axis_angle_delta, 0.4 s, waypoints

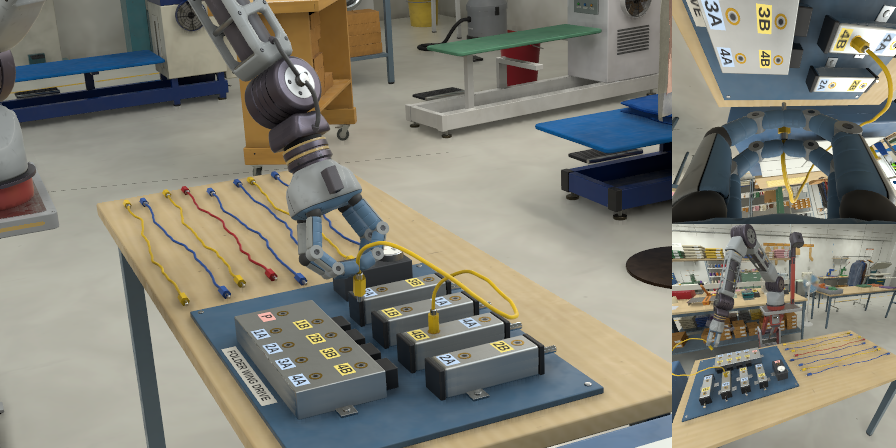R 596 -499 174, 16 -45 -88, 99 13 11, 0, tips 18 -4 131, 18 4 131, -18 7 131, -18 -8 131. Base. Camera 151 -1682 661, 32 89 -31, 93 -36 -7

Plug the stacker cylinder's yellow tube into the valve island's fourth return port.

position: 0.0 1.0 -3.1; rotation: -0.99 0.08 0.08 6.9; thumb: 0.0 2.4 -2.4; index: 0.0 -3.6 -3.8; middle: 0.0 -3.5 -3.6; ring: 0.0 3.5 -3.6
base: 0.0 -0.1 0.0
